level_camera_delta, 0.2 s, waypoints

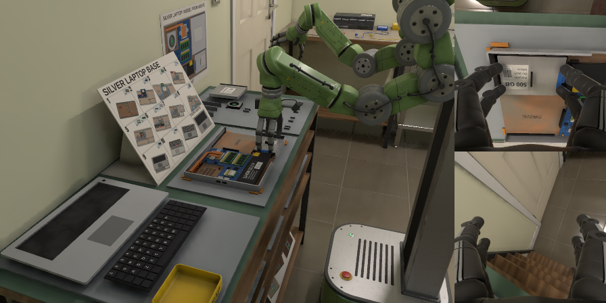R 270 433 1803, -29 71 65, 94 35 3, 126, tips 18 -74 147, 18 74 147, -18 74 147, -18 -74 147. L 130 557 1109, 0 100 0, -35 0 -94, 80, tips 18 49 147, 18 -47 147, -18 -46 147, -18 50 147. Base. Camera 1392, 0 47 88, 100 1 0

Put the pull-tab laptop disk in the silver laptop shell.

R500500500t500500500i500500500m500500500r500500500 L500500501500500500507t500501500i500494500m500494500r500500499 B500500500
